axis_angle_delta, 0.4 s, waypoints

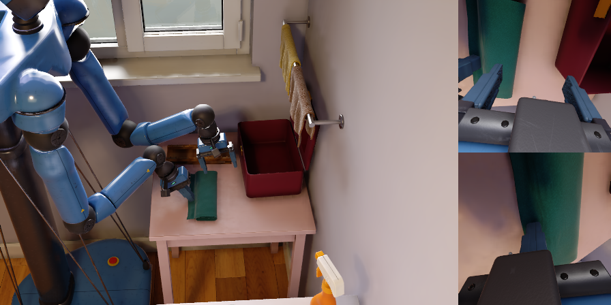R 428 40 17, 50 0 -87, 87 1 50, 0. L 534 75 128, 23 0 -97, 97 0 23, 94. Base. Camera 495 -1392 1468, 4 75 -66, 100 -5 0

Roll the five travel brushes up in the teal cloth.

right position: -0.1 -0.1 -0.2; rotation: 0.46 -0.89 -0.01 0.7
left position: 0.0 0.0 0.0
base: 0.0 0.0 0.0
